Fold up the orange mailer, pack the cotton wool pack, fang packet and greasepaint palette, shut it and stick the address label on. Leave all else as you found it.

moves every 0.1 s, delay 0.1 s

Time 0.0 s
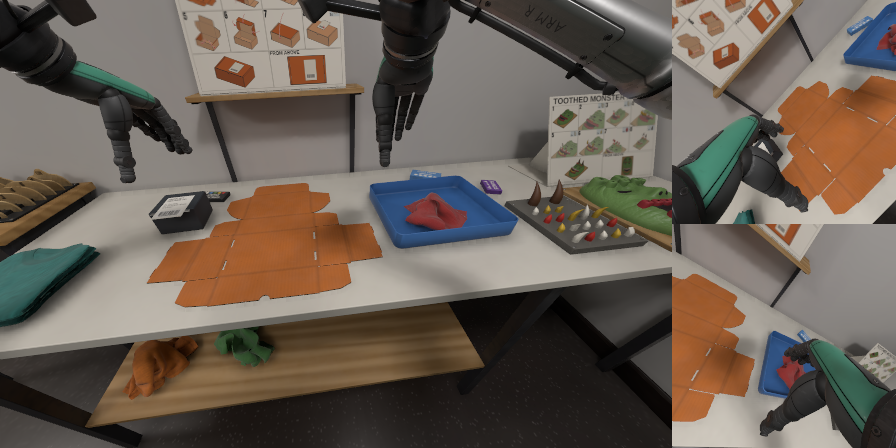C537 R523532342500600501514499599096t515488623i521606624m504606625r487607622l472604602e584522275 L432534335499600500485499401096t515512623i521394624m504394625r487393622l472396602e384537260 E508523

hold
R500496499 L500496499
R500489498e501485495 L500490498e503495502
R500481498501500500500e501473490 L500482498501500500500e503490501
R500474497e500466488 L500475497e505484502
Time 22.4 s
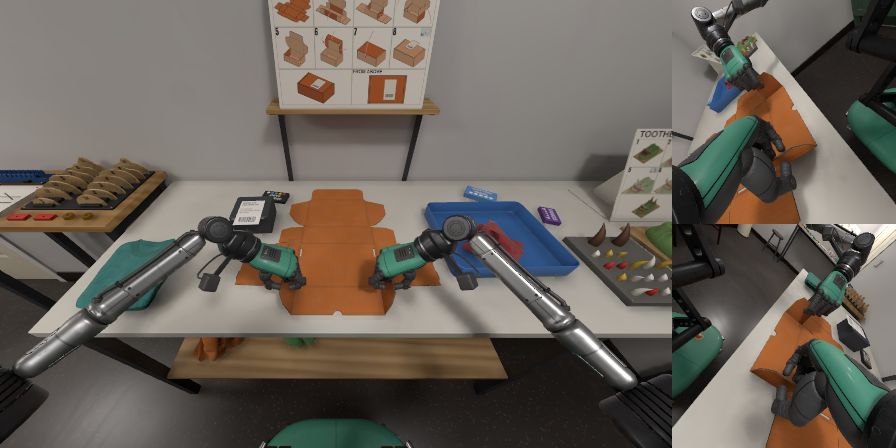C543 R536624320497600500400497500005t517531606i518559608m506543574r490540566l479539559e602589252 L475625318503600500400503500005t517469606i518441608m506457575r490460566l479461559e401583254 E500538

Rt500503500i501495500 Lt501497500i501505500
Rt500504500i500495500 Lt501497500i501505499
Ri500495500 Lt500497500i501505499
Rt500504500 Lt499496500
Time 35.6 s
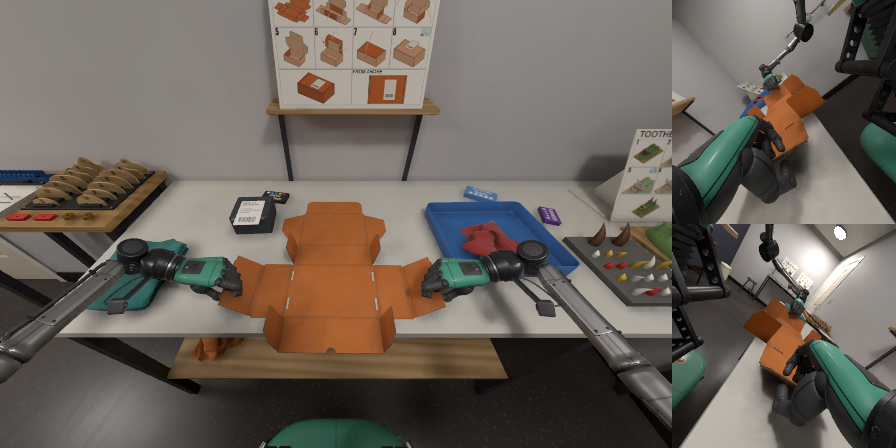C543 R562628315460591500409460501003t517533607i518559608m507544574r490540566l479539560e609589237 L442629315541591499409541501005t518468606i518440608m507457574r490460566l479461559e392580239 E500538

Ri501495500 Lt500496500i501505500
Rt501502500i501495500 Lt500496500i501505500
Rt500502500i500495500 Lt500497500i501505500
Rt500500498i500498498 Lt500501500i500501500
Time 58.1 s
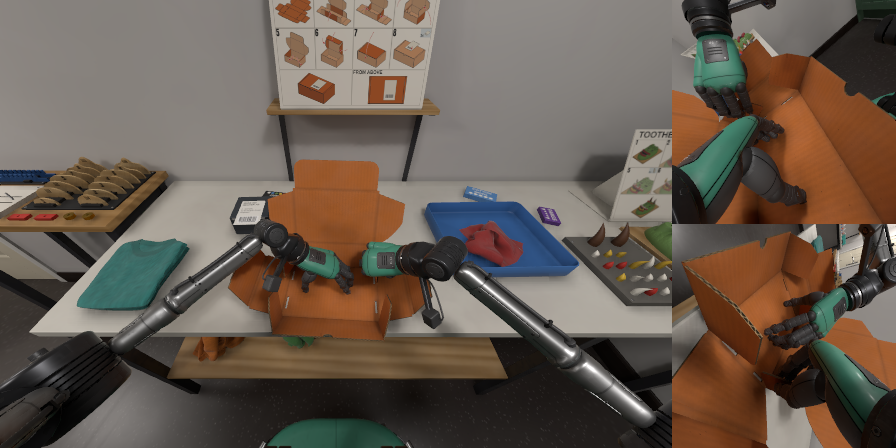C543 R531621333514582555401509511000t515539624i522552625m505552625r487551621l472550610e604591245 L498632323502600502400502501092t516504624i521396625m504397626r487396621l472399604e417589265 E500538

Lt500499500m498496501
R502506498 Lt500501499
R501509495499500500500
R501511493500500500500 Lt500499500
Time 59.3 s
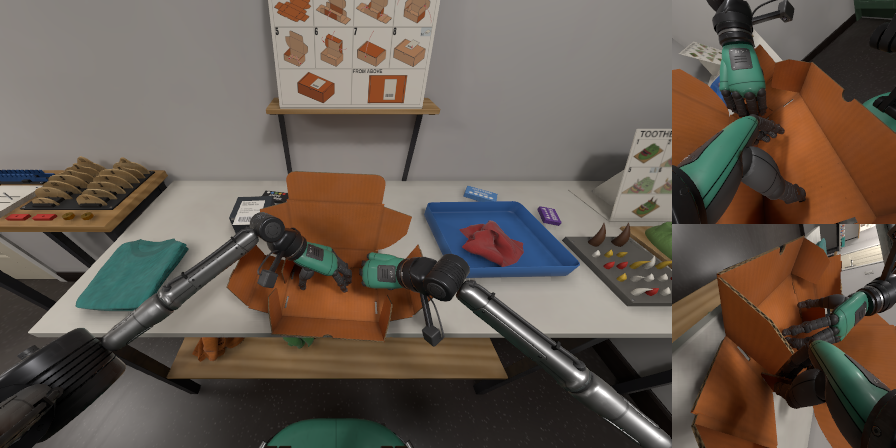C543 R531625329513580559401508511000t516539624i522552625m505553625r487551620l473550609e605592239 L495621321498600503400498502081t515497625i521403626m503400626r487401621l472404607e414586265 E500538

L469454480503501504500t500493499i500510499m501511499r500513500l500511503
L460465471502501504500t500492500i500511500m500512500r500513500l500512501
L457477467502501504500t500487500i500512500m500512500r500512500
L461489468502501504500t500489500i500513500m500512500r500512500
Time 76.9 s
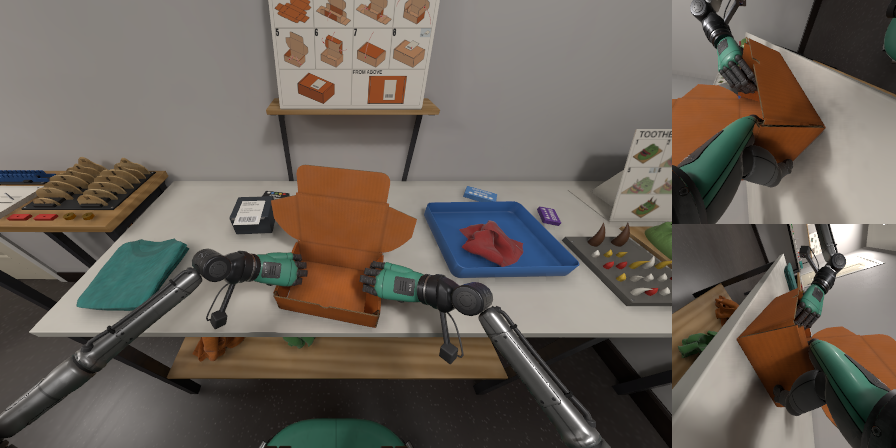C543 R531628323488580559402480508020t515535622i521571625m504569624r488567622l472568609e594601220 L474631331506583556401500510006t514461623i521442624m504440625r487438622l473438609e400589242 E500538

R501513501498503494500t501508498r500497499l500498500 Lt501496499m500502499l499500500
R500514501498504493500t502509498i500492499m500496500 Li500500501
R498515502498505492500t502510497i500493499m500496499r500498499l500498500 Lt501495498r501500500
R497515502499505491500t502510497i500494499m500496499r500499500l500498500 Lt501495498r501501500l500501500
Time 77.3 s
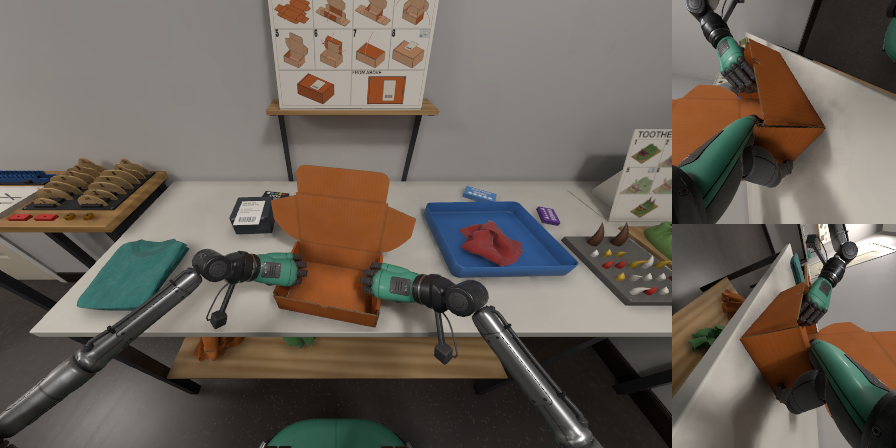C543 R531629324498583556402488514009t514539621i521562623m504563624r488564621l472566610e591602221 L474631332506583556401500510006t514462623i521442624m504440625r487438622l472438609e400589242 E500538

R497515503500505491500t503511496i500494499m500496499l500497500 L499507502t501496499i500499500m500501500
R496516503500505491500t503512496i500493499m500496500r500499500 Lt501497499i500498500
R497514503500504492500t504515495i500494499m500496500l501497500 Ll500501500
Rt504516494i500494498r500498500 Lt501496499r500501500
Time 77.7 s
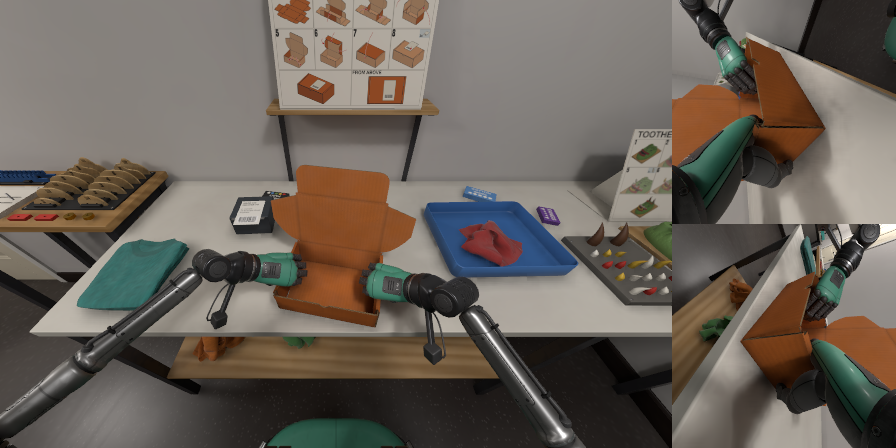C543 R531630324510584554402498520005t513538621i521558623m504559624r488563621l472563610e587604222 L474631332506583556401500510007t514462623i521442624m504440625r488438622l472438609e400589242 E500538

Rt504519493i500493498m500496499l500497500 Lt501493498i500501500
R499512502501500499500t505521492m500496499 Lt501491497m500502499l500501500
Rt505522491i499492497r500498500 Lr500502499
Rt505522490m500496498 Ll500502500
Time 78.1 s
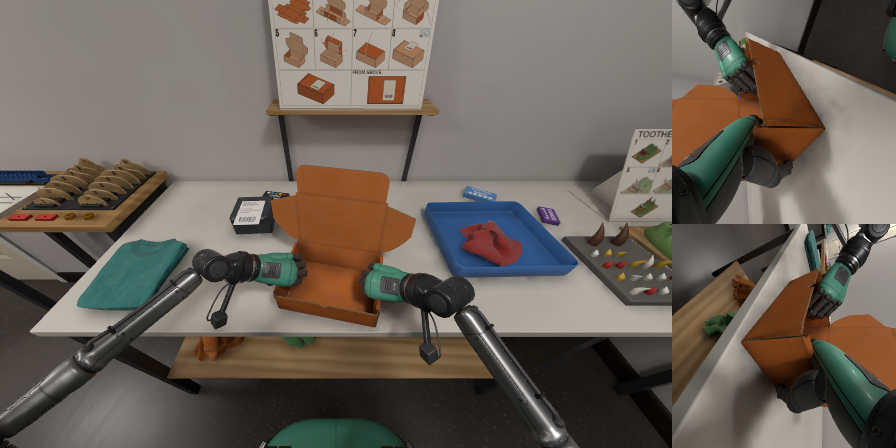C543 R531630324511583554402500521004t513539622i521558623m504558624r488560621l472560609e587604222 L474631332506583556401500510006t513462623i520442624m504440625r487439621l472439610e400589242 E500538

Rt505523490i499491497m500495498r500498500 Lt502492498
R499511502t505520492i500493498m500496499 L498506502t502491497i500502500m500502499r500501500
R499506502t505518493i500494498m500497499r500498500 L498503502t502490497l501502499
R499502503t504517494i500495498 L498500502500499500500m500503499
R502501509501497500500t504514495i500496498m501498499 L500500502500497500500t502491497
R505502515502494500500t503512496i500496499 L503500502500494499500t501493497m500502499l500501500
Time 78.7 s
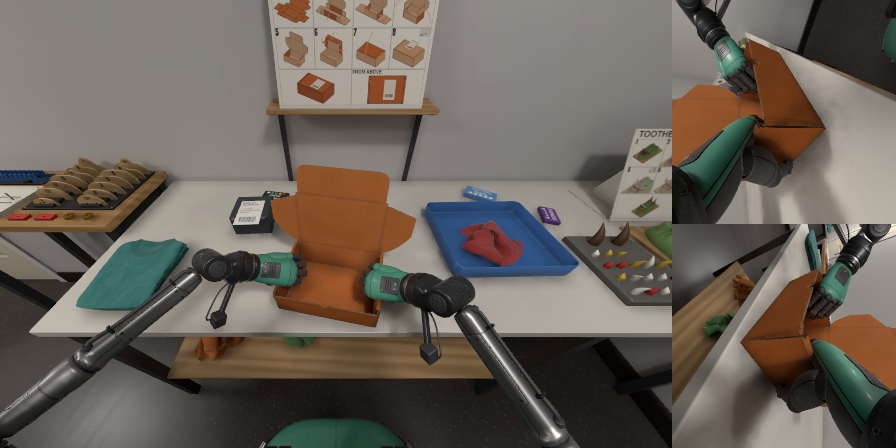C543 R531630323511584554402500521005t514539622i521558624m504559624r487560621l472560609e587604223 L474630331505583555400500509006t514462623i520442625m504440625r487439622l472439609e400589241 E500538

R510502522502490500500t502510497i500496499e509495521 L508500502500490499500t501494498i500501499l499500500
R513502526501488500500t502509497 L511500502500488499500t501495499i501500500
R512503525501490500500t502511496i500494498m500496499l500498500 L510501502501489500500l500501500
R508503518501492501500i500495499 L507501502501492500500t501491498i500501500
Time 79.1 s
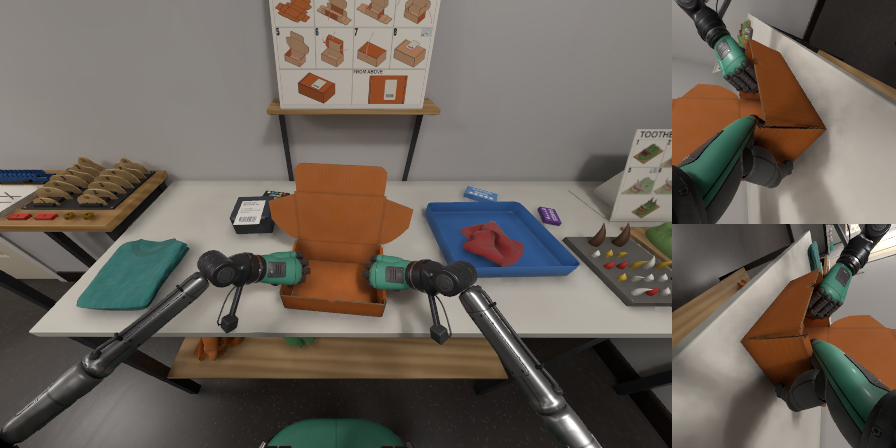C543 R535630332504583555400500507005t514539622i521559624m505560624r487560621l472560610e591602233 L477630332498583555400501495007t514463623i521442624m504440625r487439622l472439609e404592240 E500538

R505502510t501510497 Lt501492498
Rl501498499 L501501500t501494498
Rt501509497 Lt501497499i500501500m500502500
Rt501507498i499497499m500497499l501499500 Lt501498499i500499500m500501500
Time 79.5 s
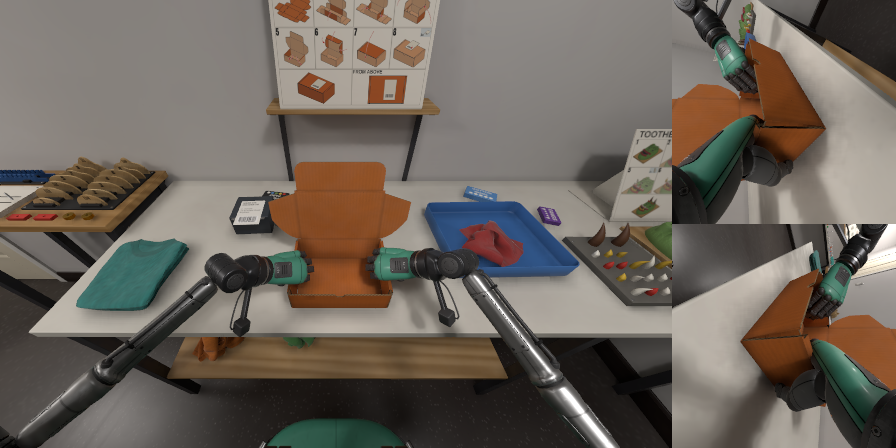C543 R536630335501583556400500501005t514539623i521559624m505559625r487560621l472559609e592601236 L478630332495583556400500490006t514462623i521441625m504440625r487439622l472439610e406594240 E500538

R501502502500500500500t500505498i499498499m500498499r500499500 Lt501499500r500501500
R499501502499499501500t500502500i500499500m500499500 L500499501499506499500t500499500i500499500r500501500l500501500
R497499502498499501500t500499500i501500500m500501500r500501500l500500499 L500496501498511499500t500499500m500499500r500499500l500499500
R497494502496499501500t500499500i501501500r500502500l500502500 L500492502496509499500t500500499i500499500m500498500r500498500l500498500
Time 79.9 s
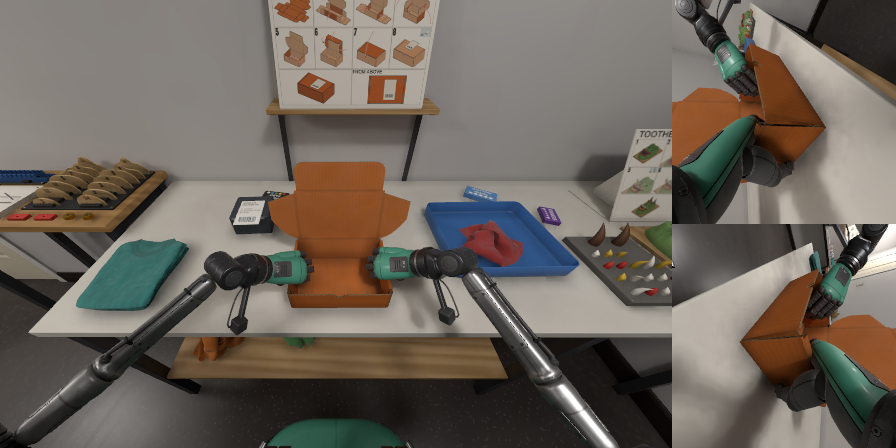C543 R535629336500584554400500500007t514537623i521559625m505559625r487560622l473559609e592601237 L478630332499584554400501498010t514465624i521440625m504440625r487439622l472439610e404592242 E500538

R497490502495499502500t500499500i500502500m500502500r500503500l500503500 L501489502494504498500t500500499i500499500m500498500r500497500l500497500
R498488502494499502500t500499500i500502500m500503500r500503500l500504500 L502488501493501498500t500501499i500499499m500497499r500497500l500496500
R498487502493500501500t500495500i500506500m500506500r500506500l500507500 L502487501492501499500t500505500i500495500m500494500r500494500l500493500
R498486501489500500500t501487500i500513500m500511500r500511500l500510500 L503485504490500500500t500512500i500488500m500489500r500490500l500490500
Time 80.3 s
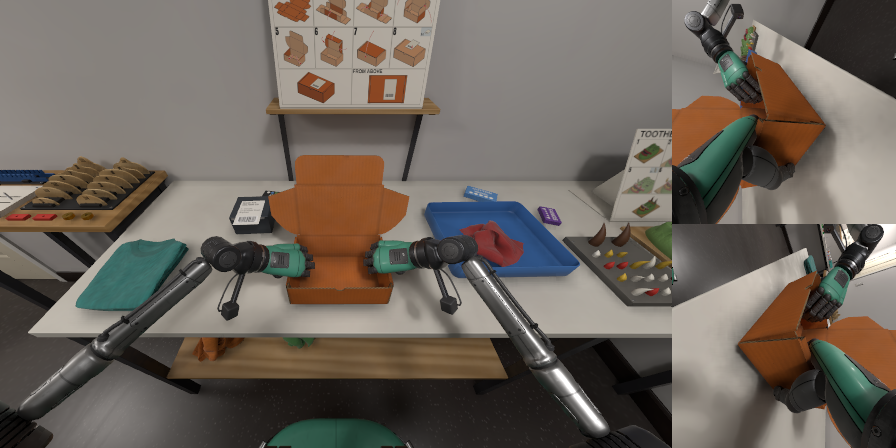C543 R534625336498589546400498499016t514533624i522564625m505564625r487564622l473563609e592600242 L479625332503589546400503502018t514469624i521436625m504436625r487435622l472434610e404590247 E500538

R497484502486501499500t501482499i499517499m500512500r500511500l500512500 L503484506487499501500t501516500i500484500m500489501r500489500l501489500
R497483502485501498500t501487500i499514499r500508500l500511500 L503483507485499502500t501512500i500486499l500491499
R498484502486501497500t500495500i499509499r500504500 L503484506485499502500t501505500i500491499m500497500
R499490501491500498500t500500501i499502501 L502489504491499502500t500499500i500497500
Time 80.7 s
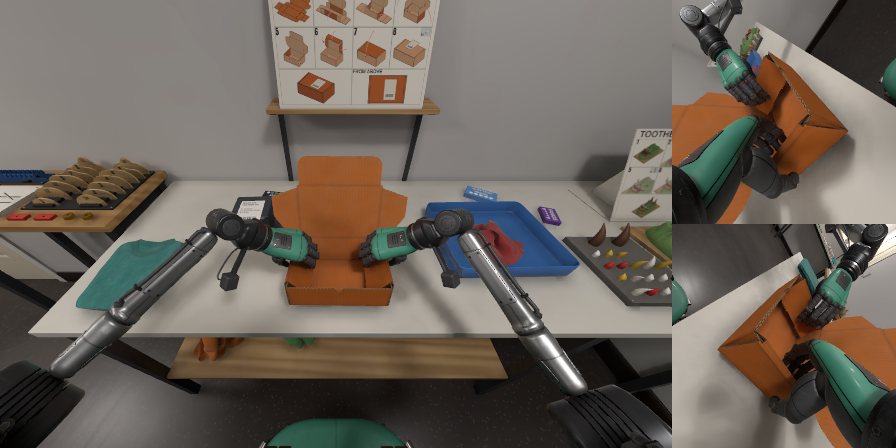C543 R533618336501596527400500501047t515517624i521582624m505576625r487575622l473577609e589596254 L480619334501596527400500500047t515483624i521418624m504425626r487424622l473423609e409588258 E500538

R499496500i500494501m499499500 L501496501497500501500i500505501
Lt500499500i500507501
Ri501494500
Rt500503500i500501500m500498500r500498500l500499500 Lt500498500i500501500m500502500r500503500l500504500
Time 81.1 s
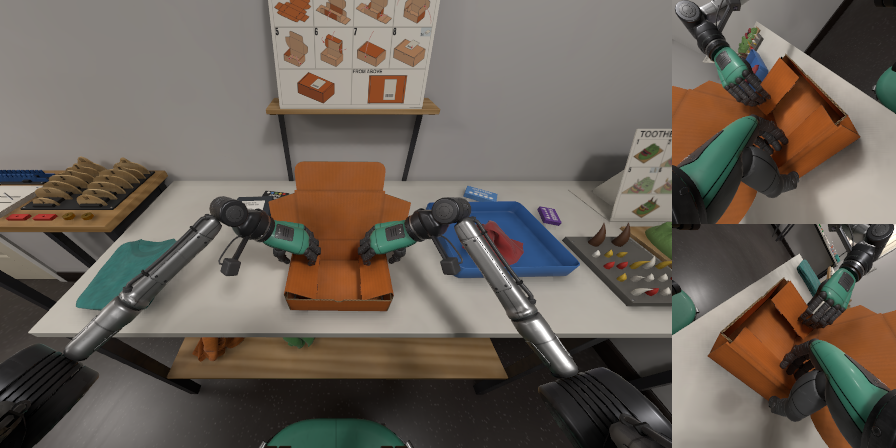C543 R533617336501597524400501500044t515518624i521578625m504575625r487576622l473578609e589596256 L481618334500597524400500500043t515482624i521422625m504425625r487424622l472422609e409587260 E500538

R500503497503500503500t500508500m500493500r500492500l500493500 L500503499503501497500t500493500i500499500m500508500r500509500l500506500
R499506495507499507500t500503500i500498500m500498500r500496500l500495500 L500506498507503494500t500497500i500502500m500502500r500505500l500505500
R498507493509499509500t500505499i500495500r500498500 L500507497509504492500t500495499i500504499
R498506493510499509500 L500507497510504492500
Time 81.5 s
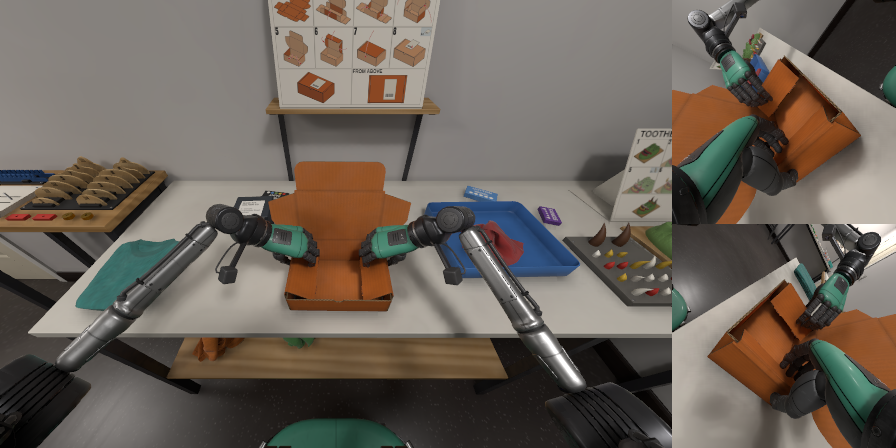C543 R532619335493594532400493499037t515522624i521576625m504572625r487571622l472573609e590598249 L481619334508594532400507504037t515478624i521424625m504428625r487430622l472427609e407589255 E500538

R500507496510498507500t501507499i500495500m501498500r500498500l500498500 L499508499510503492500t501493499i500506500m500502500r500502500l500502500
R502508499509497506500t502509498i500495499 L497508500509503493500t501492499i500505500m500503499
R503508500509497506500t502510498m500497499l500498500e498506483 L496508501509503494500t501491499
R504509501509496506500t502510498i500494499m500497499r500498500l500498500 L495509501509503494500t501490498i500506499m500503499r500502500l500502500
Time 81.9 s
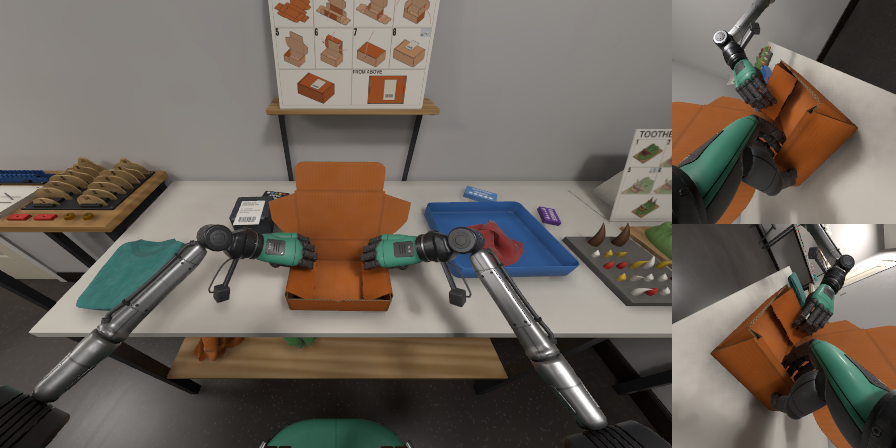C543 R533621334482587545402483494032t515525623i521574625m504570625r487569622l472571609e591601241 L480622334519587544402517510031t515475624i521427625m504430625r487432622l472429609e405591248 E500538

R504509501509496505500t502509498i500493499 L495509501509503494500t501490498i500507499
R505509501509497504500t501509498i500491499 L495510501509503496500t501491498i500510499m500503500l500502500
R505510500509498504500t501509498m500496499 L494511501509503497500t501492498i500511498
R506511500509498503500i500488499 L494512501508503497500t502492499i500513498m501505499
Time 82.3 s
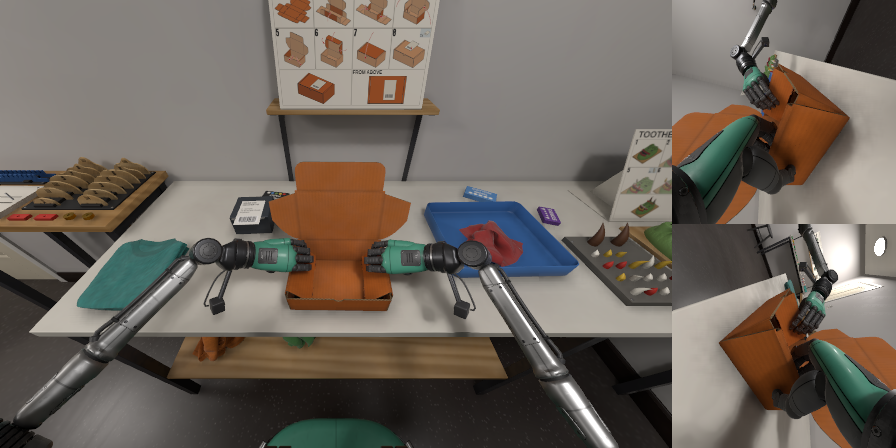C543 R534622335473578556404477487030t514529622i520577625m504571625r487567622l472569609e590602235 L479622335529578555404523517028t515470623i520424626m503429625r487433622l472431609e404592242 E500538

R505510501505498501500t502508499i501486498m500494498 L495511502505502499500t502493499i500515497m501506498
Ri501484497m501493498 L496510502t502490498i500514498m501505498
Rt502507499i501482497m501492498 L496512502501499502500t502489497i501515498m500506498
Rt502508498m501491497 L496514502501499503500i501516498
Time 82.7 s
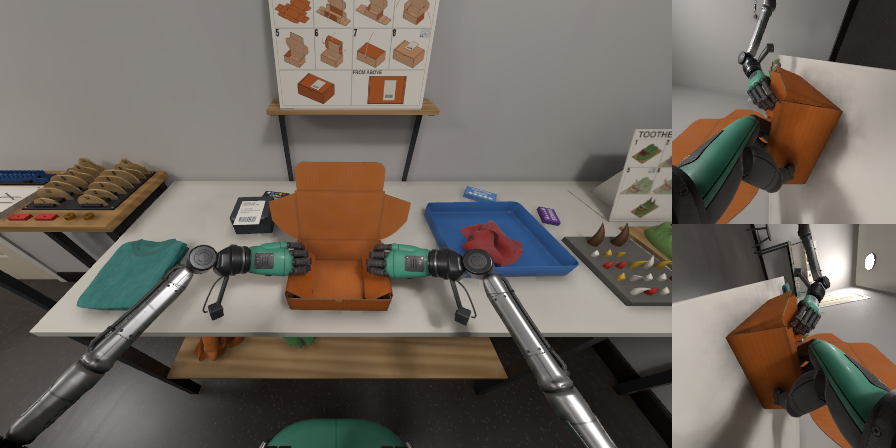C543 R534622335471574560404475484029t515531623i519578626m504572626r487567622l472569609e590602233 L478623335532574560405525520028t515467622i520422626m504428626r487433622l472431609e405593240 E500538

Rt502509497i501481496 L497516502500499504500t502489496i501517497
Rt502510497 L497518502499498505500t502488496i501518497m501508498
Rt502511497i501480496m500490497 L497521502499497506500t503487496i501519497
Rt502512497 L498523502498497507500t503487496i501520497m501509498r500503499
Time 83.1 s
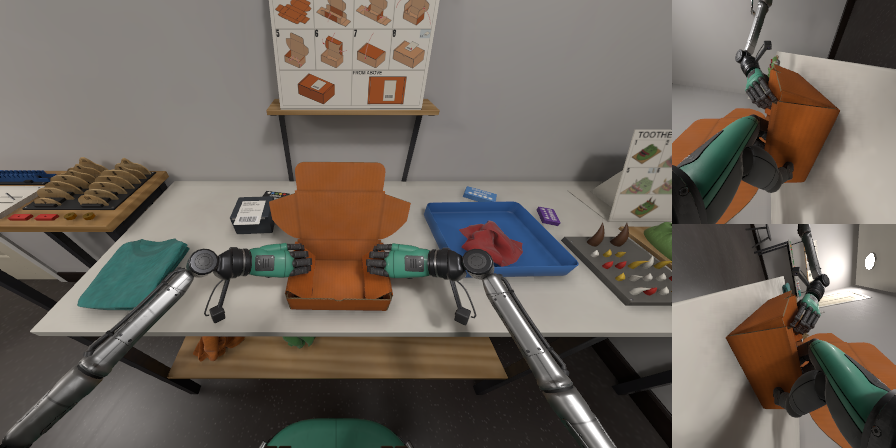C543 R534623335471574560404475484028t514531622i519577625m504572625r487567622l472569609e590602234 L478624335529573562404522518027t513466622i519421625m503427625r487433622l472431609e404593239 E500538

R500502503500500500500t503513497i501480496 L500502503499500500500t504486495
Rt503514496i501479496 Lt504485495i502521497m502510498
Rt502516495 Lt504483493
Rt502518494i500480495m501492497 Lt503480492i500521496m501509497r501502499l500501500
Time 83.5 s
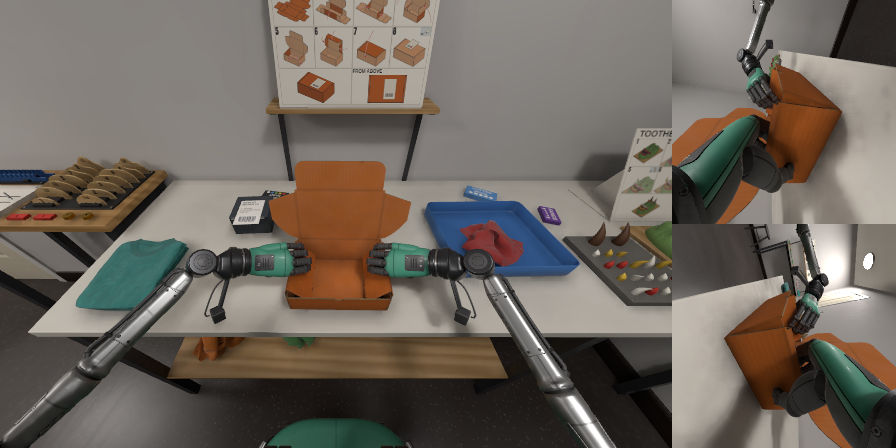C543 R534622334471574561405475484027t515530623i520576626m503569625r487567622l472569609e590602232 L479623334530573562405524518027t515467622i520422626m504428626r487435621l472431609e404593238 E500538

Rt502519494i500479495 L499504501
Rt501516495i500483496m501493497 Lt502483494i500518497m500508498r500502500
Rt500506498i500494499m500497499 Lt501493498i500507499m500503499r499500500
Rt500499500i500501500m499500500 Lt500501500i500499500m500499500r499499500l500499500
Ri500501500m500501500r500502500l500502500 Lt500501500i500499500m500499500r500498500l500498500
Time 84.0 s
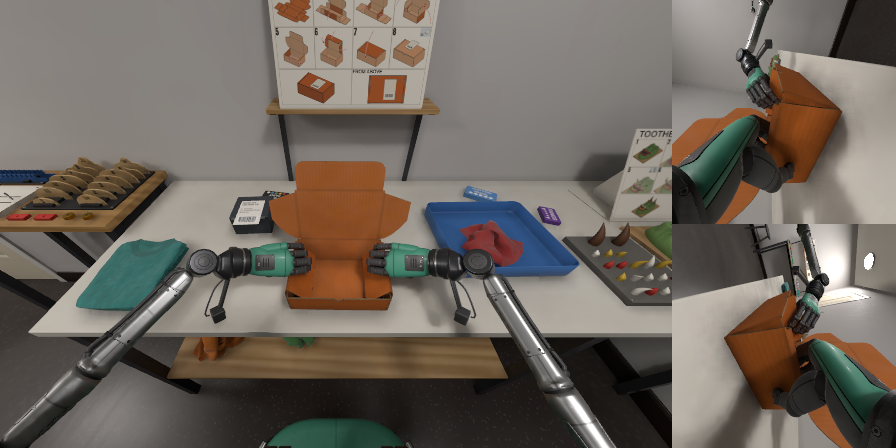C543 R534622335471574561404475484028t515530623i520577626m504570625r487567622l472569609e590602232 L479623335529573562404523518028t515468622i520422626m504428626r487435621l473432609e404593238 E500538

Rt500498500i500501500m500501500r500503500l500503500 Lt500502500i501499500m500499500r500498500l500497500
Rt500497500i500501500m500502500r500503500l500504500 Lt500502500i501499500m500498500r500497500l500496500
Rt500493501i500503500m500505500r500506500l500506500 Lt500507501i501497500m501495500r500494500l500493500
Rt500485501i501509500m501512500r500513500l500513500 Lt500517502i501491500m501490500r500484500l500488500
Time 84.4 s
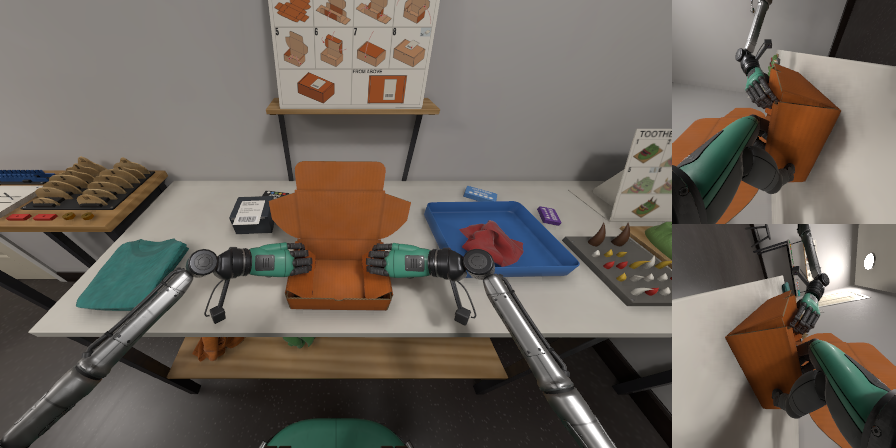C543 R534622335471574561404475484035t515527623i520580626m503573625r487570622l472573609e590602232 L478623335529573562404523518034t514470622i520418625m503424626r487432621l473428609e404593238 E500538

Rt500483501i501512499m501515499r500514500l500513500 Lt500519502i501489500m501488499r500484500l501488501
Ri502511499m501509500 Lt501515501i501490499l500489500
Rt500493500i501507499m500502500r500505500l500504499 Li501494499m500498499
Ri501503500 Lm500502500r501498500
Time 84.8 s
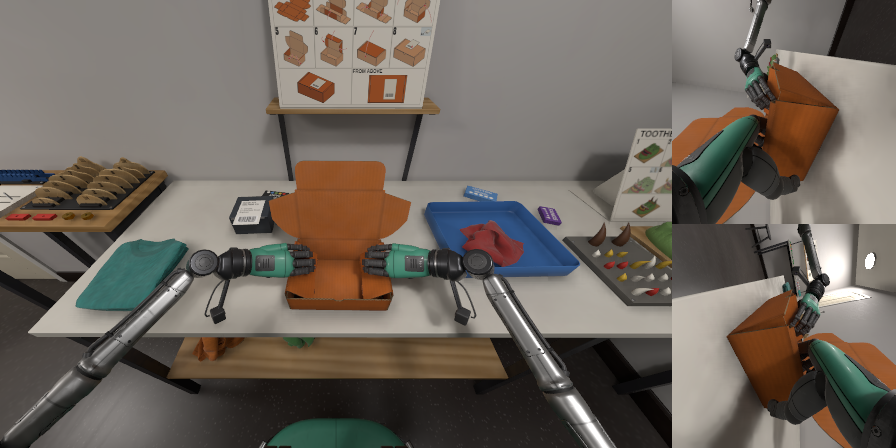C543 R534623334471574560404475484065t515510624i521594625m504587625r487585622l472587610e590602232 L478624335529573562404522518065t515489624i521405625m504412625r487415621l473413609e404593238 E500538

Rt500497500i500502500m500501500r500503500l500503500 Lt500504500i501497500m500500501r501496500l500497500
R499502501503500498500t500492500i500507500m500507500r500508500l500507498 L502502500503501501500t500509500i500494500m500493500r500491500l500494498
R497505501506501496500t500489500i500510499m500510500r500511500l500509497 L504504501506501503500t500511500i499496501m500488500r500489500l500492497
R497506501506501496500r500508500 L504505501505500503500t500509500i499498501m500489500
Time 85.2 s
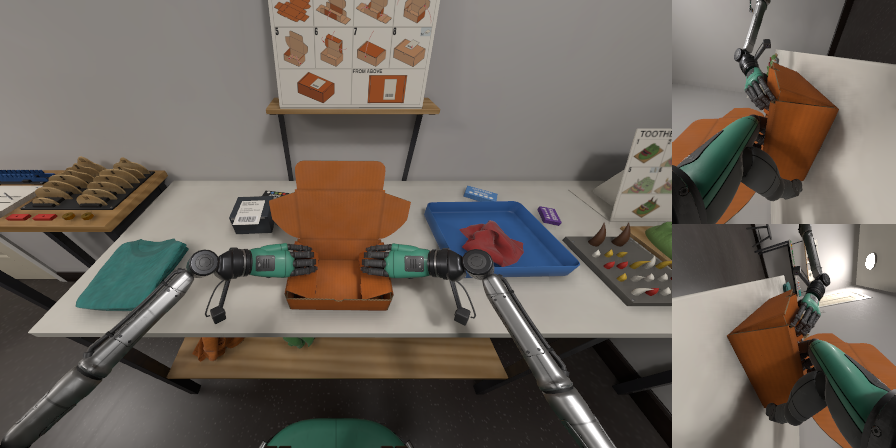C543 R534623335472573562404478484076t515504624i521601625m504590625r487591622l472592608e590603231 L479624335528572563404521519077t515496625i522399625m504409625r488409621l473408608e405594237 E500538

R498506501505501498500i500504499 L502505501503500502500m500496500l499496499
R499506501503500499500i500501500 L500506500m500501500
R500506500i500499501 L500507500
R500506500i500496502 L500507500
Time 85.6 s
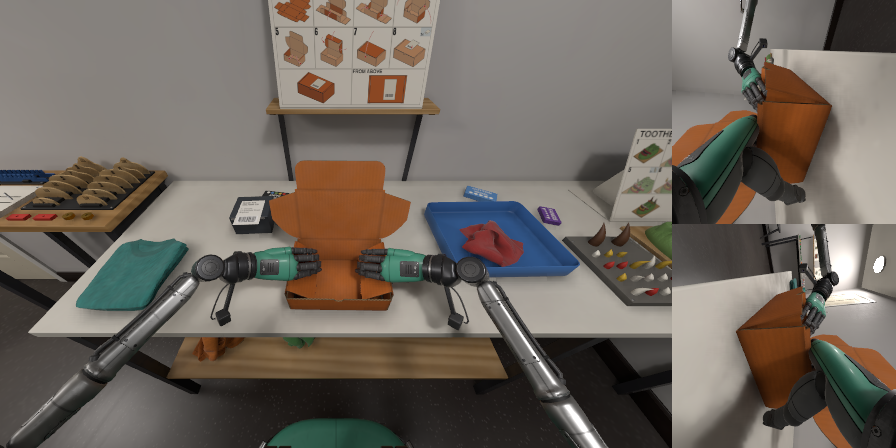C543 R533626336475570567403481483089t515498624i521607623m504596625r487597622l472597606e589603230 L480626335527570566404518520088t515503624i521398625m504403625r488403621l472403606e405594238 E500538

R500507500i500495502 L500508500i501501500
R501507500i500495501
Ri500495501 Li501501500
hold
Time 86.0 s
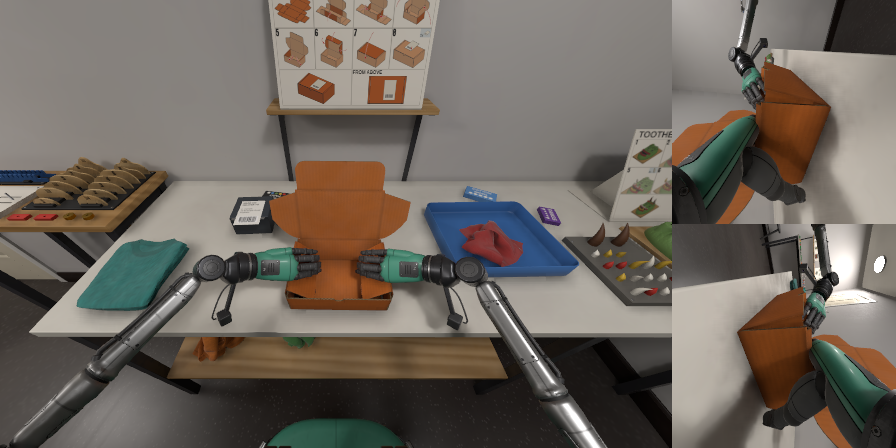C543 R533626336475571566403481484087t515498624i521603625m504596625r487597622l472597606e589603231 L480626336527571565404518519087t515503624i521398625m504403625r488403621l472403606e406594238 E500538

R501506501i500496501
Ri500496501
R500507501 L500508501
R499508501i500496501 L501509501
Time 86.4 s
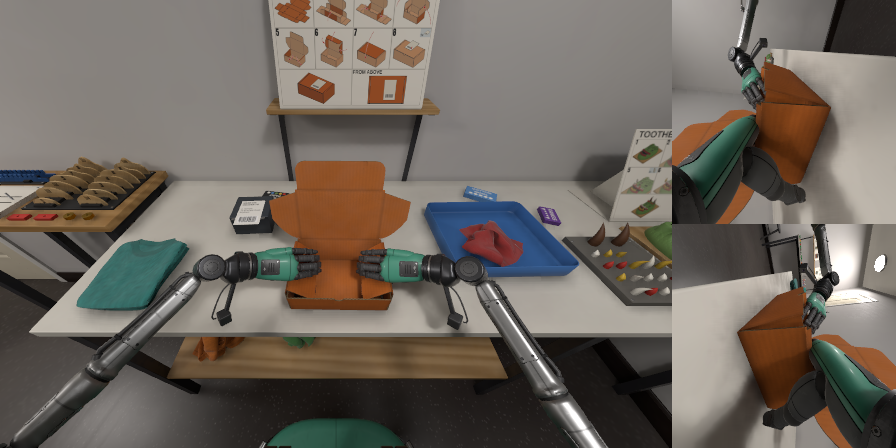C543 R533626336475571566403481484086t515498624i521602625m504596625r487597622l472597606e589603231 L480626336526571565404518519087t515503624i521398625m504403625r488403621l472403606e406594239 E500538

R498509501i500496501 L503510500
R497510501 L503511501
R497511501 L503512501
R497512501 L503512501i500501500
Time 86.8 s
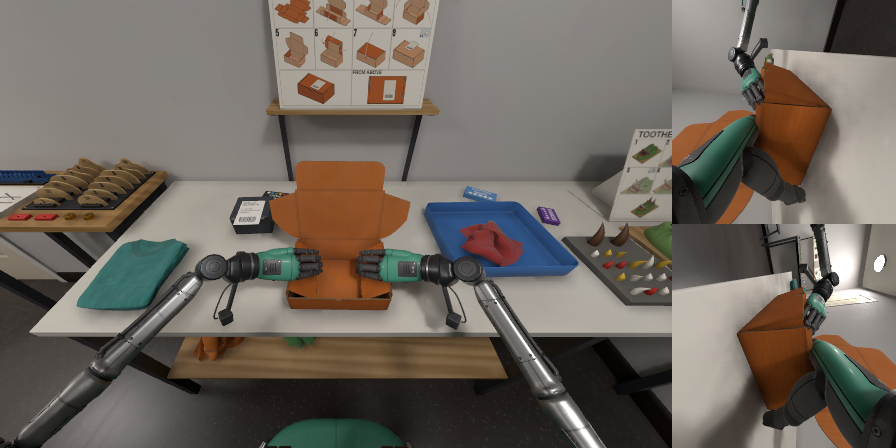C543 R532626336475572565403481484086t515498624i521600625m504596625r487597622l472597606e589603232 L481627336527572564404519519087t515503624i521399625m504403625r488403621l472403606e406594239 E500538

Ri499497501 L502512501
hold
Ri500498501
Ri500499500 L501512501
hold
Ri501499500 Li500500501
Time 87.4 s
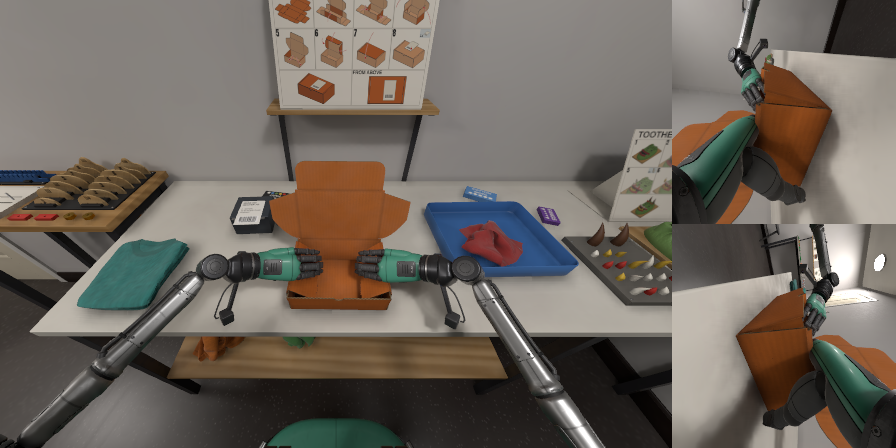C543 R532627336475572565403481484085t515498624i520599626m504596625r487597622l472597606e589603232 L481627336527572564404519519087t515503624i521399625m504403625r488403621l472403606e406595240 E500538

Rt500504500i501500500m500498500r500499500 Lt500498500i500503501m500502500r500503500
R501511502503501498500t500509500i501501500m500492500r500493500l500495502 L500512501503498502500t500492500i500509500m500508500r500509500l501505502
R502511502502503497500t500513500m500488500r500489500l501491503 L498512501502497503500t500488500i500503500m500512500r500513500l501509503
R503511502501503496500t500513500m500488500r500489500 L497511502502497504500t500489500i500497500m500512500r500513500l500509503
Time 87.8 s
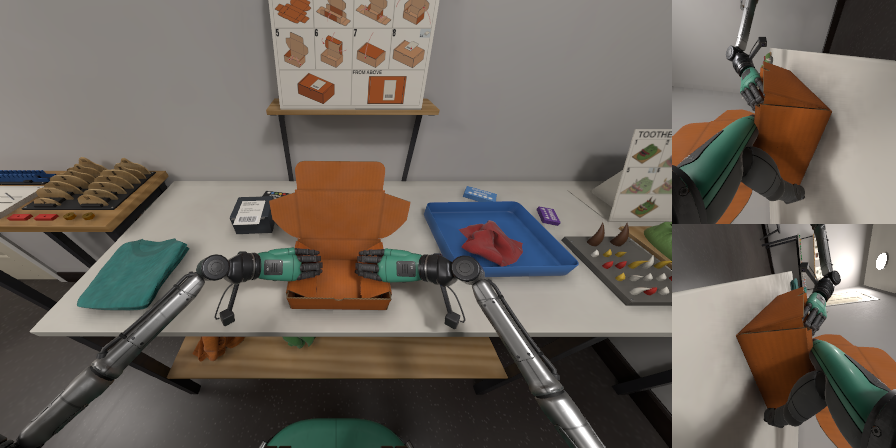C543 R532627336477573564403482486075t515506624i521601625m504591625r487590622l472593608e589603232 L481627336524573564403517517075t515496625i521402625m504410625r488411621l473408608e406594240 E500538

R503511502501503496500t500512500m500501500r500489500l500491501 L497511502502497504500t500489500i500497500m500499500r500512500l500509501
R503510502501503496500t500511500r500488500l500488500 L497511502501497504500t500490500m500499500r500512500l500512500
R504510502500503496500t500510500r500488500l500488500 L496511502500496504500t500490500i500498500r500512500l500511500
R504510503500503496500t500509500r500500499l500488500 L496511502500496504500t500491500r500499500l500511500
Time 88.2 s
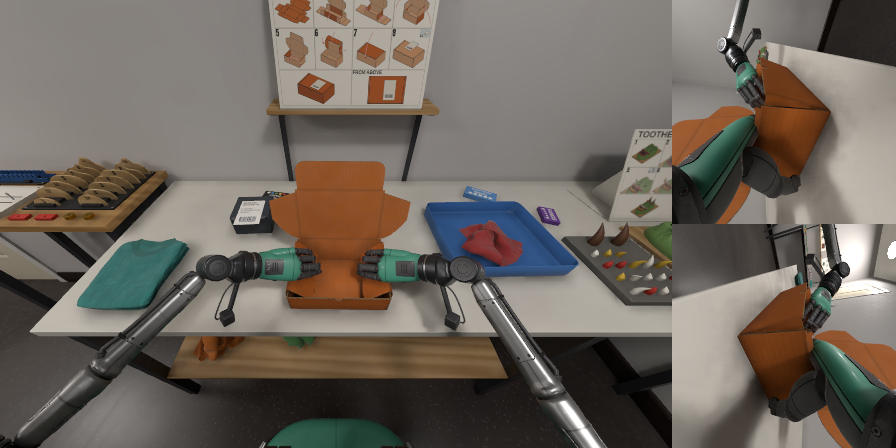C543 R534627336483576563401487490062t515520624i521601626m504592625r487580622l473578609e589603232 L480628335518576563402513513064t515483625i521400626m504409625r487422622l473422609e406594240 E500538

R504510503500503496500t500508500r501501499l500487500 L495511503500497504500t500491500l500512500
R504510503499503496500t500508500l500488500 L495511503499497504500t500491500m500501500l500512500
R504510503499503496500t500508500m501499500r501500500l500495500 L495512503499497505500t500491500m500501500r501500500l500505500
R504510504499503497500t500499500i500497501r501509500l500514501 Lt500496500i500503501m500501500r501491500l500494501
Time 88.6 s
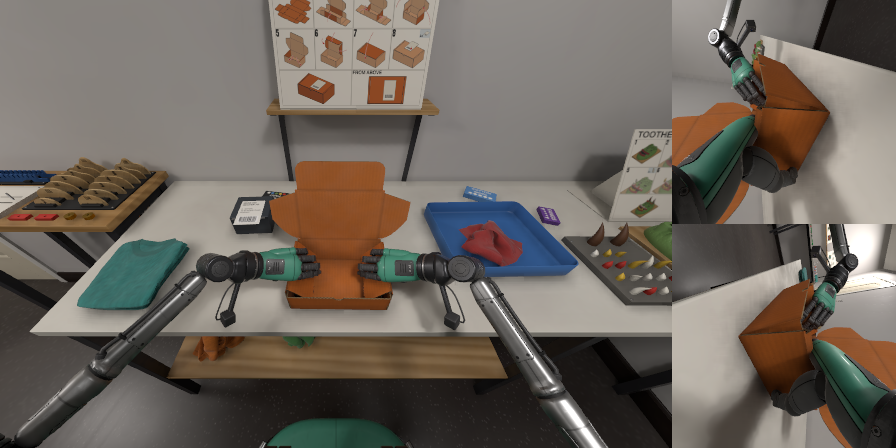C543 R534628336488577562401490493053t515530624i521602625m503594625r487583621l472568609e589603233 L479628335513577562401509510056t515472625i521396625m503406625r487418621l472432610e406594240 E500538

R504510504t501510496i499490502m501494500l501525498 L495511504500498502500t500495498i500509502m501504500r501491500l500475498
R503510504500501498500t503524489i499480503m501489500 Lt502481492i499517503m501509500
Rt505536482i499471503m501484500r500502500 Lt504468484i499525503m501515500
Rt504532483r500498500 Lt504467482i499527502m501515499r500503500
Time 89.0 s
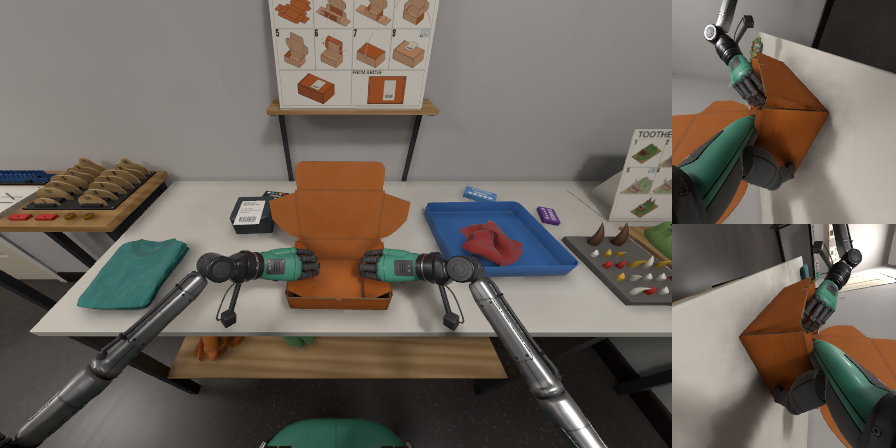C543 R535628336489578562401491494046t516535622i521599626m504593625r488591621l473592608e589603233 L478628335512578562401509508046t516465622i521401626m503407625r488409621l472408608e406594240 E500538

Rt504532483i499473501m500484499r500493500l500499501 Lt504468483i499528501m501516499r500507500l501501501
R503509504i499473501
Rr500498500 L497510504501500501500t505468483m501516499r500501500
Rt505532483r500504500l500498501 Lr500496500
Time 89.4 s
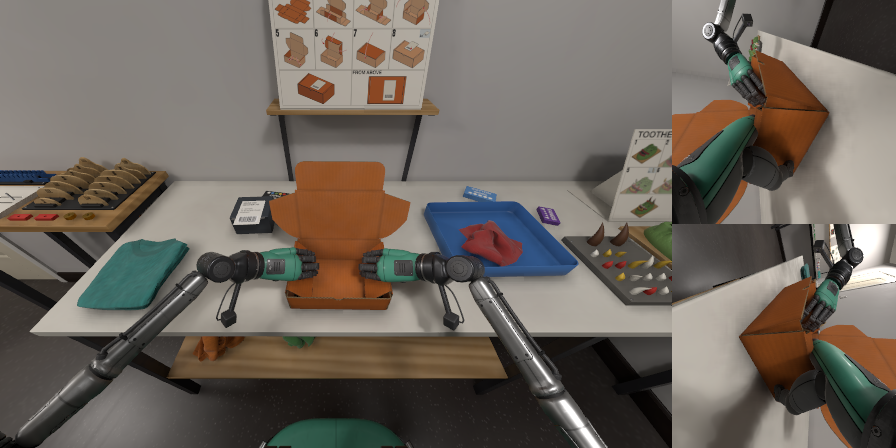C543 R535628336490578561401491495044t515536622i521598626m503592625r488585621l473591608e589603233 L478628335511578561401508508044t515464622i522403626m504408625r488415621l473409608e406594240 E500538

hold
Rl500498501
Rr500497500 Lr500504500l500501500
Rt504526487i499479501m501488499
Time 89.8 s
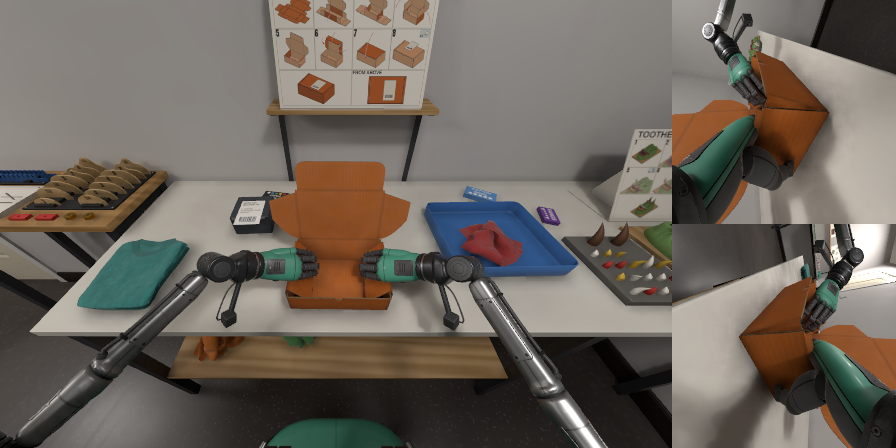C543 R535628336490578561401492495044t515536622i521598626m503592625r488589621l473589609e589603233 L478628335511578561401508508044t516464622i522403626m504408625r488412621l473409609e406594240 E500538

R502506504t501511496i500492501m500495500r500499500l500501500
R502502504t500499500i500501500m500501500r500503500l500502499 Lr500497500l500499500
Rt500499500m500501500r500504500l500503499
R502502504t500498500i500500501m500501500r500504500l500503499
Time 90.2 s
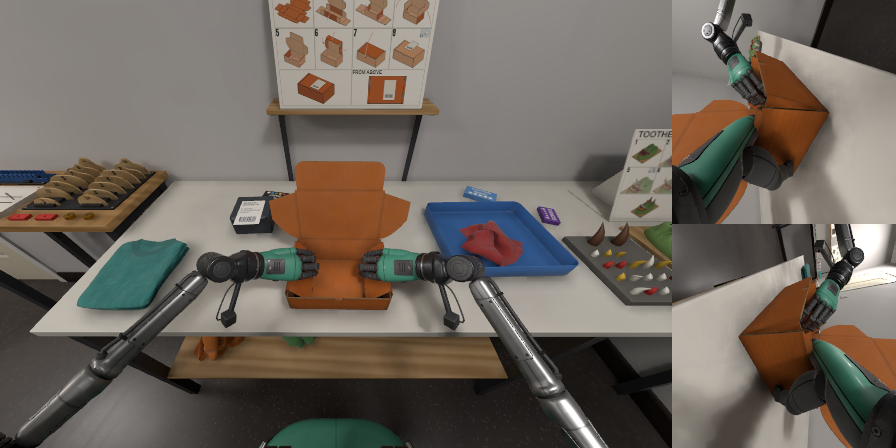C543 R535628335490578562400492495049t516534622i521601625m503595625r488589621l473590609e589603232 L478628335511578561401508508043t516464622i522403626m504408625r488412621l473409608e405594240 E500538

Rt500498500i500500501m500501500r500504500l500503499 Lr500501500l500502501
Rt500496500i500501500m500503500r500505500l500503499 Lr500503500
Rr500502500l500502499
R501502503499500500500r500499500l499500500 Lr500498500
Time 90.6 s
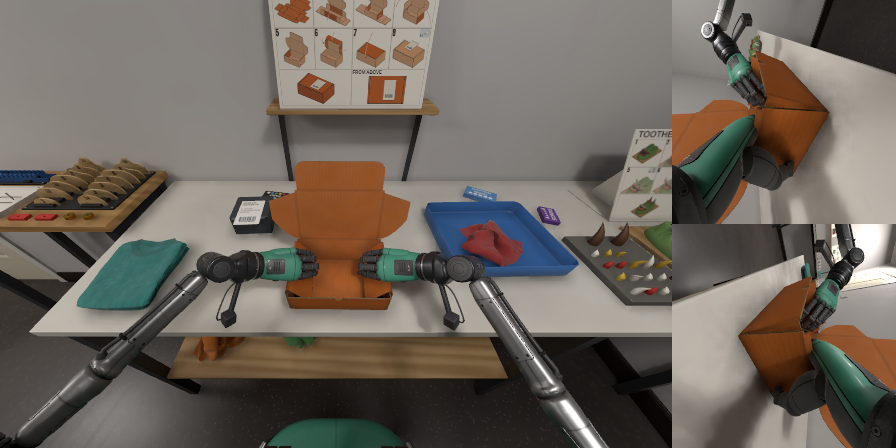C543 R535627336491578562400492495055t516530622i521604625m503597625r488594621l473594607e589603232 L478628335511578561401508508043t516464622i522403626m504408625r488414621l473411609e406594240 E500538

R500490504493501499500m500499500r500497500l500498501
R498475504487502497500t499479502i499500500m501497501l500493502
R498463502485502496500i499500500m501491501r500495500 Lr500502500
R500458500486503495500t500486501i500501500m501488500r500493500l500494501e500491534 Lr500504500
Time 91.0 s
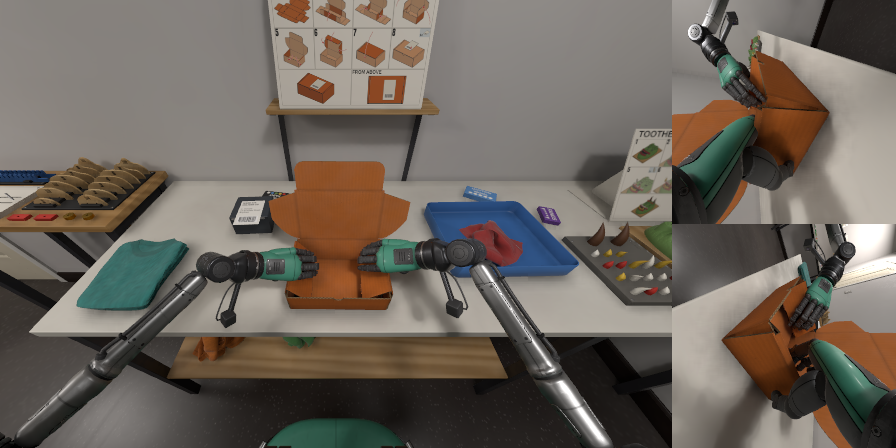C543 R535618335495586550400495498069t515515624i520604625m504594626r488591621l473588609e590601241 L478628335511578561401508508043t516464622i522403626m504408625r488412621l473411609e405594240 E500538

R500457498491503495500t500502500i501500500m500488500r500488500l499491500e500491528
R499457496497502496500t500507500m500488500r500488500l499489500e501492520 Lr500498500
R494462494505501497500t500509500m500488500r500489500 L497510503
R487468494513502497500t500502500i500498501m500500499r500508500l500509500
